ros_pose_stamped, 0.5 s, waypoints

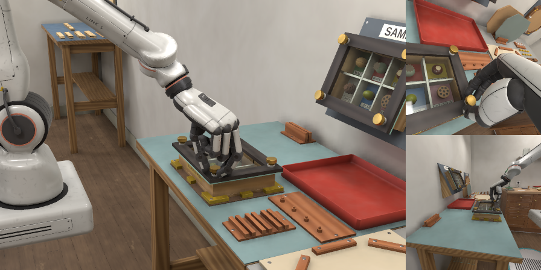R 468 -143 90, 0 -1 -100, 73 -69 0, 20, tips 21 46 177, 34 86 179, 9 87 178, -14 57 94, -30 56 85. Base. Camera 14 -1145 555, 37 87 -33, 92 -39 1
pose: {position: {x: 0.4685, y: -0.1429, z: 0.0896}, orientation: {x: 0.919, y: 0.395, z: -0.002, w: 0.002}}
gripper: {position: 0.0196}
thumb: {thumb_x: 0.0212, thumb_y: 0.0456, thumb_z: 0.1769}
index: {index_x: 0.0341, index_y: 0.0864, index_z: 0.1785}
middle: {middle_x: 0.0093, middle_y: 0.0867, middle_z: 0.1785}
ring: {ring_x: -0.0139, ring_y: 0.0568, ring_z: 0.0943}
little: {little_x: -0.0300, little_y: 0.0555, little_z: 0.0847}
base: {forward: 0.0000, left: 0.0000, turn_left: 0.000}

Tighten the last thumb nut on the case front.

pose: {position: {x: 0.4693, y: -0.1409, z: 0.0895}, orientation: {x: 0.998, y: 0.065, z: -0.003, w: -0.001}}
gripper: {position: 0.0000}
thumb: {thumb_x: 0.0261, thumb_y: 0.0847, thumb_z: 0.1610}
index: {index_x: 0.0300, index_y: 0.0646, index_z: 0.1704}
middle: {middle_x: 0.0081, middle_y: 0.0693, middle_z: 0.1696}
ring: {ring_x: -0.0138, ring_y: 0.0567, ring_z: 0.0868}
little: {little_x: -0.0291, little_y: 0.0566, little_z: 0.0773}
base: {forward: 0.0001, left: 0.0003, turn_left: 0.000}
